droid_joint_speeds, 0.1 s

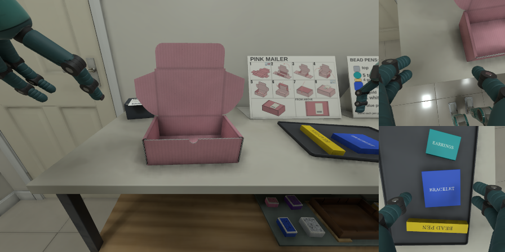R joints 91 71 -89 57 -85 82 11, 548 -527 928, -5 -20 -98, -99 11 3, 90, tips 0 -54 145, 12 53 147, -12 53 147. L joints 116 86 -102 140 -114 60 -13, 434 209 1010, 53 -10 -84, -18 -98 0, 90, tips 0 54 146, 12 -53 146, -12 -53 147. Torso joints 469. Base. Head 0 25. Camera 199 0 1052, 91 0 -42, 0 -100 0

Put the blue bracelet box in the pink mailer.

[-0.12, -0.10, 0.00, -0.04, -0.01, -0.13, 0.05, 0.22, 0.000, -0.074, -0.004, 0.000, 0.083, 0.000, 0.000, 0.077, 0.000, 0.00, -0.01, 0.00, -0.01, 0.00, 0.00, 0.00, 0.28, 0.000, 0.000, 0.000, 0.000, 0.000, 0.000, 0.000, 0.000, 0.000, 0.000, 0.000, 0.000, 0.00, 0.00, 0.00]
